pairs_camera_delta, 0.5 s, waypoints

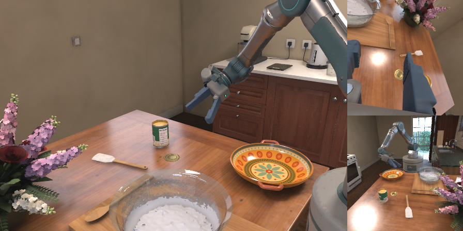R 63 -29 1105, -78 63 -5, -50 -56 66, 90. Camera 644, -3 -93 -37

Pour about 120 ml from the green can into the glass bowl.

position x=+5 y=+4 z=+124 rotation rx=-11.9 ry=+30.2 rz=+18.1
